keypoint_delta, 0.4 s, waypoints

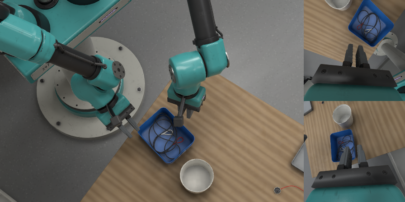R -144 1401 420, 55 66 -51, -74 9 -67, 18. L 19 1381 469, 1 97 -25, -91 11 39, 12. Camera 2354, -6 94 34, 100 6 0

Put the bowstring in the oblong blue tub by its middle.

done
